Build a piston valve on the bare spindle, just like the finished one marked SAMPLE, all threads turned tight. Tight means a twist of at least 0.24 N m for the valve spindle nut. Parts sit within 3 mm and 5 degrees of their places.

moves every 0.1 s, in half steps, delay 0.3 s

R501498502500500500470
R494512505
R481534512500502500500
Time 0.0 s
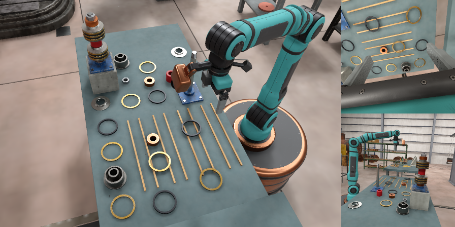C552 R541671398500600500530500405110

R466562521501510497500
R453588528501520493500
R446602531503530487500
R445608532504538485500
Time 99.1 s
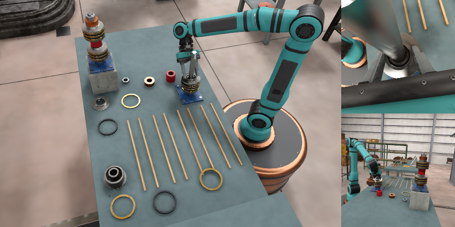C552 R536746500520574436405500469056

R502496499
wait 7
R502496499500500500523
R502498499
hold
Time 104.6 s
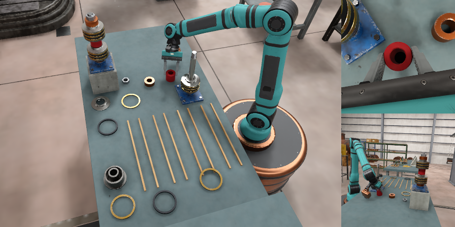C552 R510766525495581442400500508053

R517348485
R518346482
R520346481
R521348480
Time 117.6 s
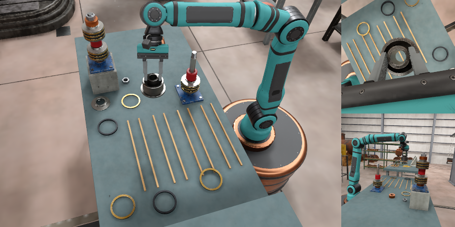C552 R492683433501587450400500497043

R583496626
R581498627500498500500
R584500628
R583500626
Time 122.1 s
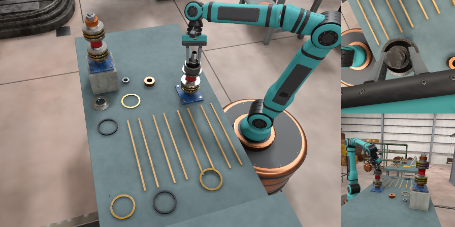C552 R536721499502587450400500496043

R502500499
hold
hold
R502486508
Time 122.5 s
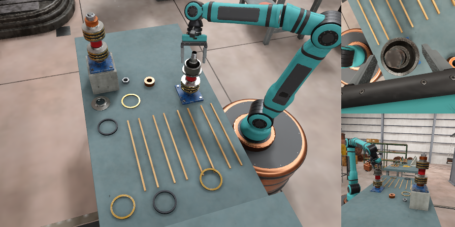C552 R535721499502587450400500496103

R502468521
R494448514
R481434494
R467438452500498500500
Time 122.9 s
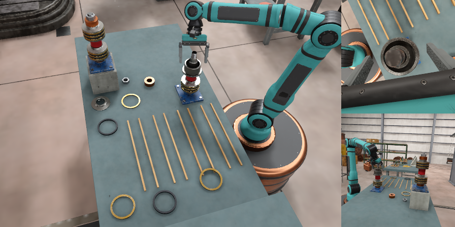C552 R535720500502587450400500496110

R454454413
R448474383500496500500
R445488367
R444496360498496501500
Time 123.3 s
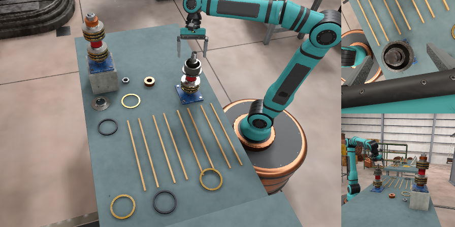C552 R532711498502587450400500495110

R446498360498494501500
R446498360498494501500
R446500360498494501500
R445500358498494501500
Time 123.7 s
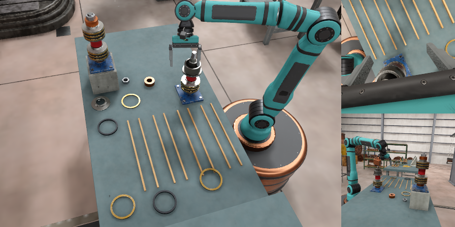C552 R523709478504587451400500493110

R446500360498494501500
R445502358498492501500
R444500360
R443500359498494501500
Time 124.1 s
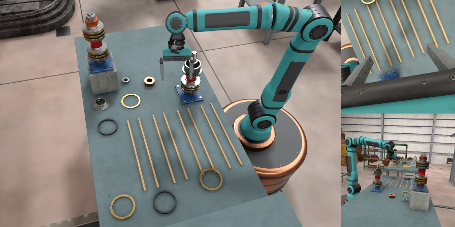C552 R513709456505587451401500489110

R444500360497494499500
R444500360497492499500
R442502361498492501500
R442512361498492501500
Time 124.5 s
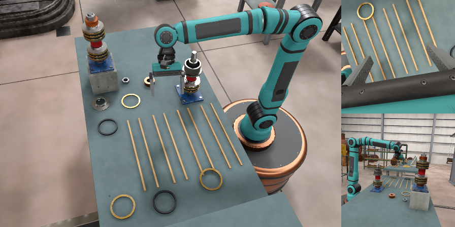C552 R504709434507587451401500486110

R443524363498494501500
R445540367498494501500
R447554372498494501500
R450566377498494501500
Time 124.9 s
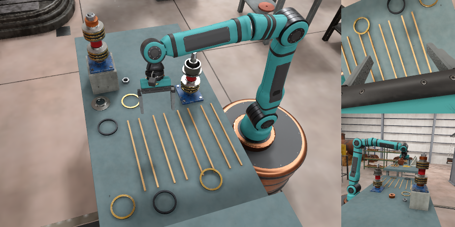C552 R494710412510587452402501481110

R451576384498494501500
R453584387498494501500
R454590391498494501500
R454596395498494501500
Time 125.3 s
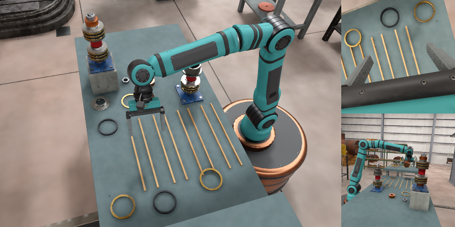C552 R486719392511587452402500478110

R457600396500492500500
R457602401
R460602402500494500500
R460604406498494501500
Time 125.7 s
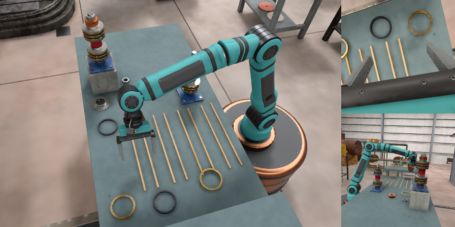C552 R478734374513587452403500474110

R461602408
R463598413498496501500
R466588423
R473578433
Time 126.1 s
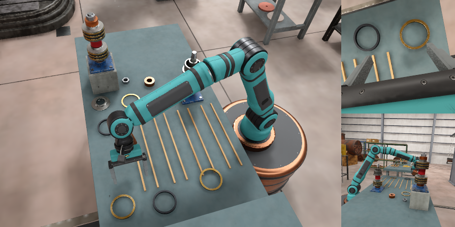C552 R471750358515587453404500471110

R475570441
R480552456
R489532474
hold
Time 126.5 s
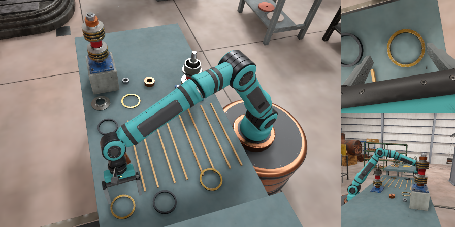C552 R465765346516587453405500469110

hold
hold
hold
hold
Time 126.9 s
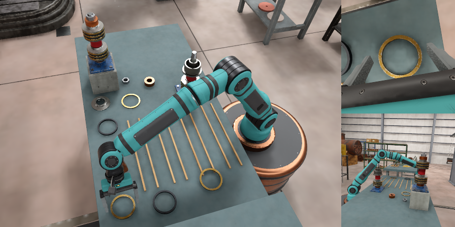C552 R463770341515587453405500469110

hold
R500496504
hold
hold
R501496502
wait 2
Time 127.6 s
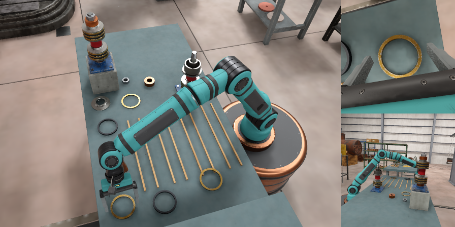C552 R463770342515587452405500469110

R502506504
R502516504
R502526504
R502528504
hold
R502508504
hold
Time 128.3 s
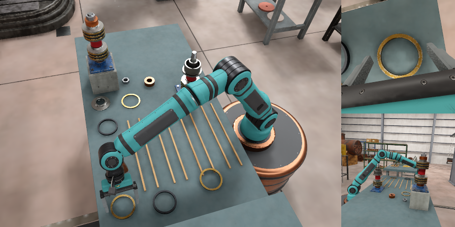C552 R463773342515587452405500469110

hold
R501498502500500500474
hold
hold
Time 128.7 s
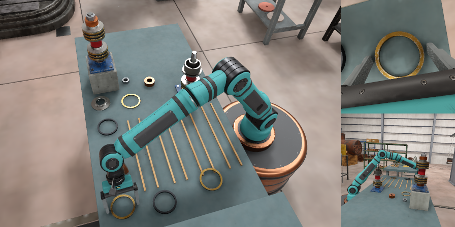C552 R463775342515587452405500469110

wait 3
R501492502
R503472505
R506444513
R513412530
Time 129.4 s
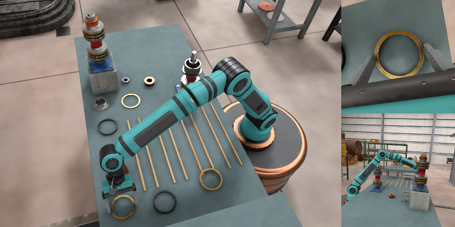C552 R463776342515587453405500469099

R521392547
R528382564
R533378575
R536380581
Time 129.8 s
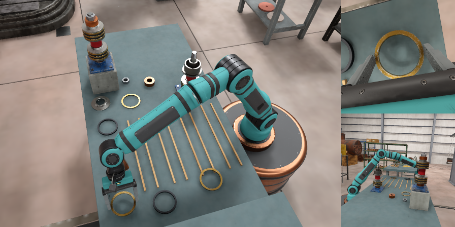C552 R464767344515587453405500470099

R538382584
R541384587
R540386589
R541388591
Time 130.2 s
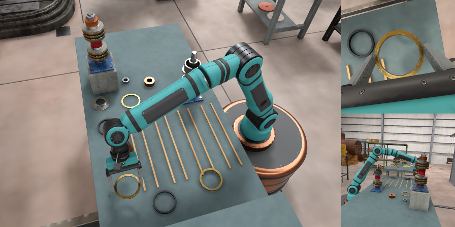C552 R469749356515587452405500470099

R542390593
R544392597
R545396598
R546400602
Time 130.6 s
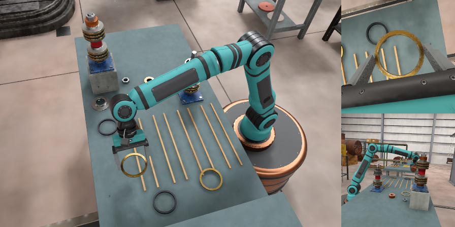C552 R476731369515587452405500470099

R548406606
R551414611
R553422615
R555430620
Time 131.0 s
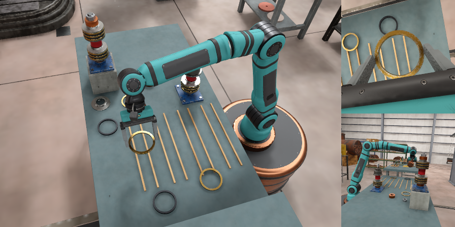C552 R483715385515587452405500470099

R555440624
R557452628
R558464630
R562476632
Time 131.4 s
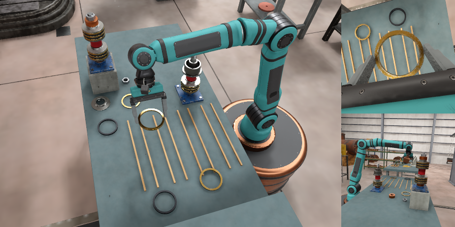C552 R491703403515586452405500470099

R562484632
R563490634
R561494635
R561496635
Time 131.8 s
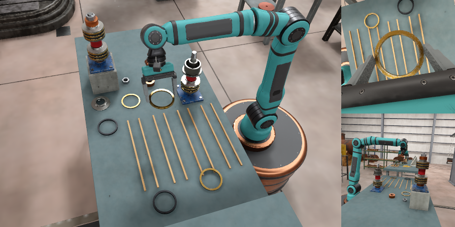C552 R501698423515586452405500470099

R561498635
R563500634
R563500634
R563500634
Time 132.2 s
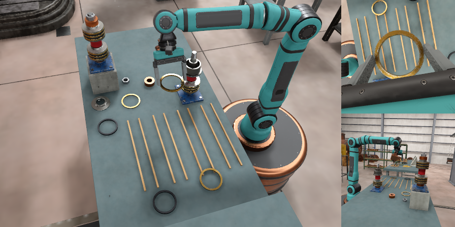C552 R510697444515586452405500470099

R563498634
R561498635
R561500635
R561502635
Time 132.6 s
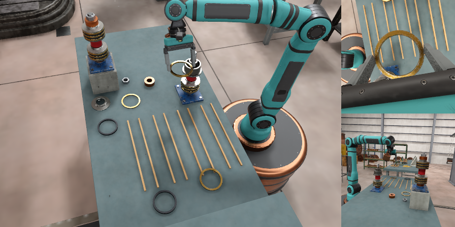C552 R520697465515586452405500470099

R561510631
R552534608
R538564581
R522586549
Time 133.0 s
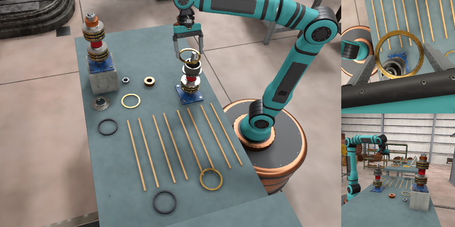C552 R530697487515586452405500470099

R512594523
R504586509
R504570503
R503546501
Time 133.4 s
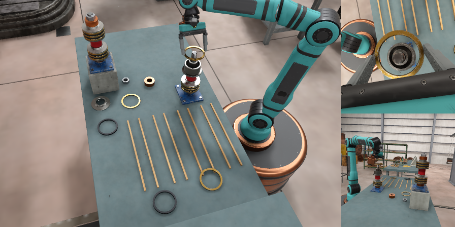C552 R536707499515586452405500470099

hold
hold
hold
hold
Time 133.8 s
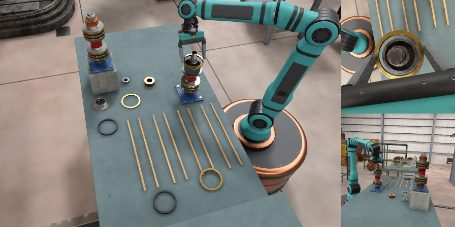C552 R536718500516587452405500469099

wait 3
R504498498
hold
hold
R503516501
R501536502
R501552502
R501554502
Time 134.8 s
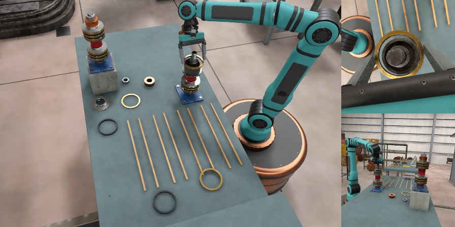C552 R536719500515587452405500469099

R503548501
R502550499
R504540498
hold
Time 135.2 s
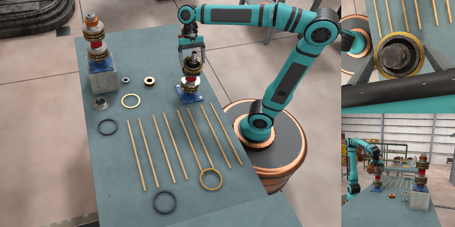C552 R536725500515586452405500469099

R504516498
hold
hold
R504502498
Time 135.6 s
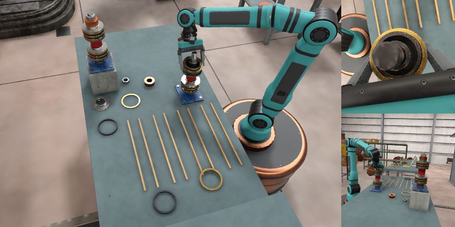C552 R536729500515586452405500469099

R504488498
R504468498
R504452498
R502444499
R502450499
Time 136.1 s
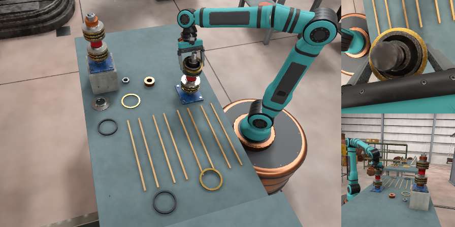C552 R536730500515587452405500470099

R502458499
R503466501
R504478500
hold
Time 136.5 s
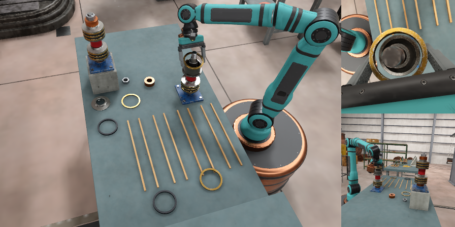C552 R536722500515587453405500469099

R502494499
hold
hold
R500498500
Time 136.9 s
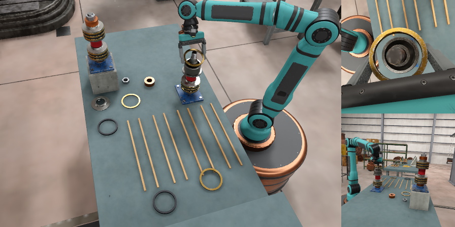C552 R536719500515587453405500469099

R500500500
R500500500501500502500
hold
R503498501
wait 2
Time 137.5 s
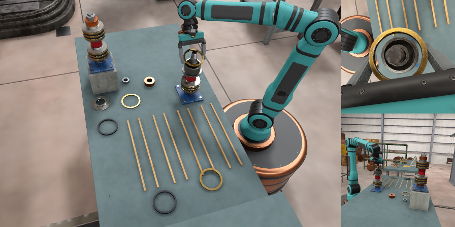C552 R536719500515587453405500469099

hold
R504512504505500502500
R506526508508500503500
R508542507508500503500
R506548504
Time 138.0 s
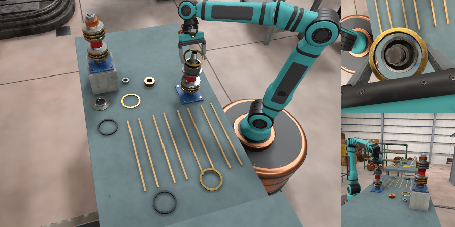C552 R536719500515587453405500469099

R505548502
R503540501
R503528501503500501500
hold
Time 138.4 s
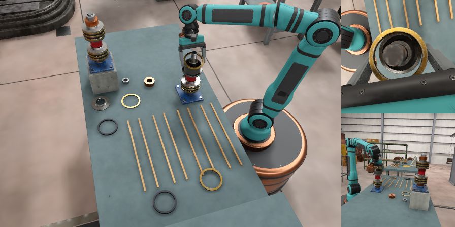C552 R536726501514589456405500469099

hold
hold
R504492498
R504480498
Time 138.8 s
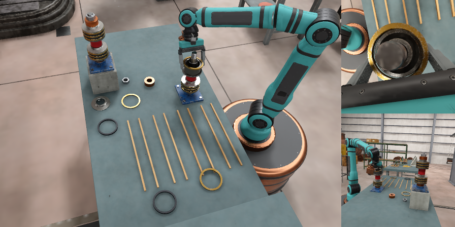C552 R536729501513589456405499470099

R504462498
R502450499
R503448501
R502452499
R502458499
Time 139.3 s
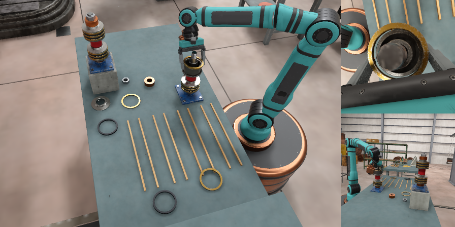C552 R536728501514589457405500469099

R502466499
R502478499
hold
hold
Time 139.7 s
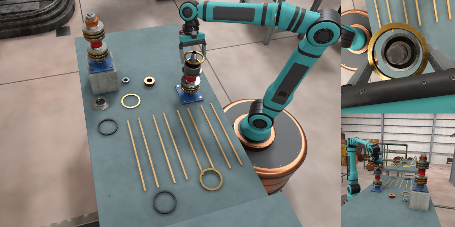C552 R536720501514589457405500470099

hold
R503484505496500497500
R501472511492500497500
R498466514491500496500
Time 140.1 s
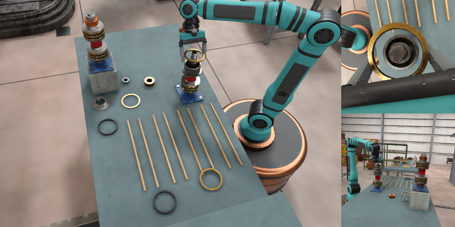C552 R536718501514589457405500469099

R498470514492500497500
R500486509495500498500
R502502504
R503516501
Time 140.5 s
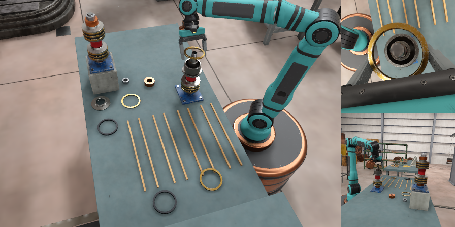C552 R536714503515587454405500470099

R503520501
R503518501
R502512499
hold
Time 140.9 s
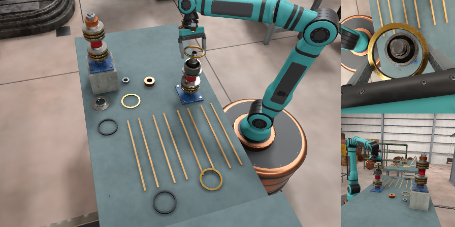C552 R536715504516586452405500469099

hold
hold
hold
R502508495503500501500
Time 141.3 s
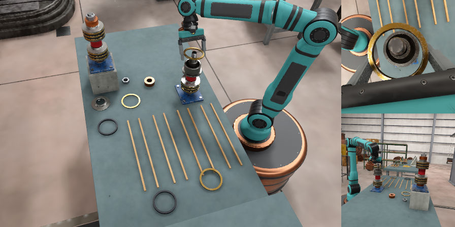C552 R536717504516586452405500470099

R502518490506500504500
R502528486509500504500
R501532484511500504500
R501530488
R502528490505500502500
